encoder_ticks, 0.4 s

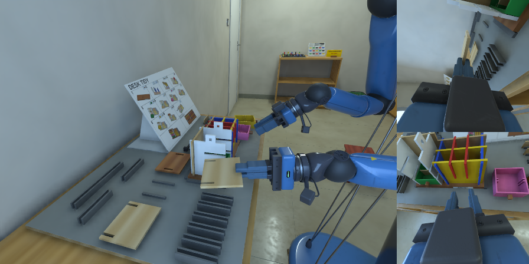R joints -37 -21 131 -24 -59 28, 431 -48 931, 80 17 -57, 21 -98 0, 28. L joints -2 -31 120 -73 -14 -18, 458 255 946, 98 20 -9, -9 1 -100, 5. Torso joints 675. Base. Camera 407 724 1267, 29 -86 -42, -95 -30 -4
1628,1807,3534,1778,1375,2362,28,2028,1693,3414,1216,1890,1847,5,675,0,0,2048

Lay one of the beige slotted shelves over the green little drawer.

1628,1809,3533,1778,1374,2362,28,1785,1579,3436,909,1683,2184,0,675,0,0,2048
